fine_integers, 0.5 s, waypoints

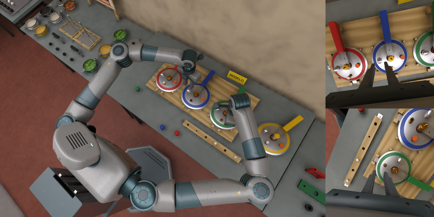R 604 -334 963, 0 0 -100, 94 35 0, 29. L 668 -35 963, 0 0 -100, -5 -100 0, 34. Base. Camera 216 -345 1961, 22 32 -92, 61 -78 -12
60426,-33405,96271,17930,25766,-11,2891,66755,-3489,96257,31370,-707,-9,3394,0,0,0

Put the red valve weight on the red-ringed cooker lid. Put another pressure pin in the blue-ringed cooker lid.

49090,-48258,95502,17955,25808,-85,2891,66725,-3436,96282,31371,-704,-1,3394,3,4,-2
